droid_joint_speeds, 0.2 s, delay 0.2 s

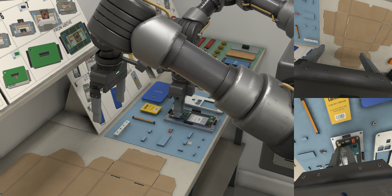R joints 102 28 -121 113 -63 0 -9, 474 -209 33, 0 0 -100, 3 -100 0, 21. L joints 120 17 -114 96 -73 27 167, 538 147 215, 0 0 -100, 0 100 0, 110. Torso joints 703. Base. Camera 17 1048 823, 36 -79 -49, -90 -43 4

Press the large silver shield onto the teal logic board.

[-0.01, -0.01, 0.00, -0.01, 0.00, -0.01, 0.00, 1.00, 0.00, 0.00, 0.00, 0.00, 0.00, 0.00, 0.00, 0.00, 0.000, 0.000, 0.000, 0.00]
